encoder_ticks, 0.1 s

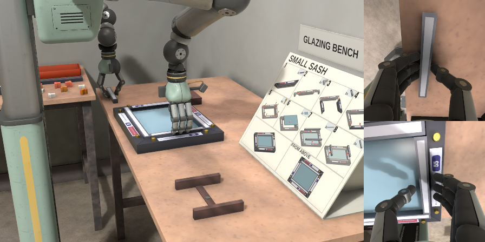R joints 83 26 -116 123 -69 -21 -87, 339 -105 57, 0 -1 -100, 4 -100 1, 33, tips 0 -26 145, 23 25 147, 0 24 147, -23 25 147. L joints 75 100 -123 127 -47 -25 -72, 210 444 23, 0 0 -100, 100 2 0, 21, tips 0 22 144, 23 -17 146, 0 -17 147, -23 -17 147. Torso joints 806. Base. Camera -17 -1314 548, 27 89 -35, 95 -30 -1
2997,2340,733,3450,1258,1814,1061,33,0,-26,145,23,25,147,0,24,147,-23,25,147,2898,3181,650,3498,1510,1764,1232,21,0,22,144,23,-17,146,0,-17,147,-23,-17,147,806,0,0,2048

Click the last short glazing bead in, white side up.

2997,2340,733,3450,1258,1814,1060,33,0,-26,144,23,25,147,0,25,147,-23,25,147,2898,3181,650,3497,1510,1764,1232,2,0,19,145,23,-13,146,0,-13,147,-23,-13,147,806,0,0,2048
